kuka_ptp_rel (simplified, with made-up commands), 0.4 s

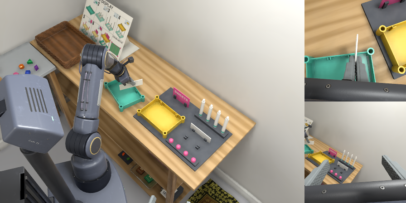R joints 6 -31 -19 139 67 65 39, 300 -157 447, 60 80 -7, 74 -52 43, 110. L joints 50 31 -24 91 53 41 75, 344 631 116, 50 3 -87, 6 -100 0, 2. Torso joints 583. Base. Camera 174 -429 1327, 16 59 -79, 97 -26 0

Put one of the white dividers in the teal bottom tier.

L: PTP_REL {A1 6.20, A2 4.03, A3 -0.70, A4 -4.64, A5 4.69, A6 0.17, A7 1.18}
L: GRIP(0.0)
